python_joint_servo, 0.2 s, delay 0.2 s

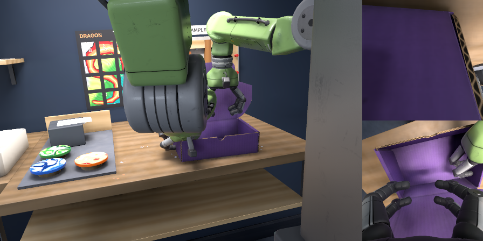R joints -20 9 46 44 34 -112 -25, 577 -35 106, 13 -1 -99, 15 99 1, 45, tips 18 -30 130, 18 30 131, -18 30 131, -18 -31 130. L joints -20 -13 28 69 -19 -48 -39, 588 105 25, 76 9 -65, -8 100 5, 5, tips 18 19 129, 18 -2 128, -18 -3 128, -18 18 129. Torso joints 813. Base. Camera -223 229 320, 95 -16 -26, -18 -98 -6
right.servo_j([-0.342, 0.154, 0.804, 0.766, 0.589, -1.956, -0.439])
right.gripper.move(0.045)
right.move_thumb(0.018, -0.030, 0.130)
right.move_index(0.018, 0.030, 0.131)
right.move_middle(-0.018, 0.030, 0.131)
right.move_ring(-0.018, -0.031, 0.130)
left.servo_j([-0.347, -0.232, 0.483, 1.196, -0.330, -0.830, -0.673])
left.gripper.move(0.005)
left.move_thumb(0.018, 0.019, 0.129)
left.move_index(0.018, -0.002, 0.128)
left.move_middle(-0.018, -0.003, 0.128)
left.move_ring(-0.018, 0.018, 0.129)
torso.move(0.813)
base.move(0.000, 0.000, 0.000)

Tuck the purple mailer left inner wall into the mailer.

right.servo_j([-0.341, 0.145, 0.808, 0.771, 0.590, -1.957, -0.439])
right.move_ring(-0.018, -0.031, 0.131)
left.servo_j([-0.347, -0.237, 0.485, 1.201, -0.328, -0.831, -0.672])
left.gripper.move(0.000)
left.move_thumb(0.018, 0.012, 0.126)
left.move_index(0.018, 0.006, 0.123)
left.move_middle(-0.018, 0.005, 0.123)
left.move_ring(-0.018, 0.010, 0.125)
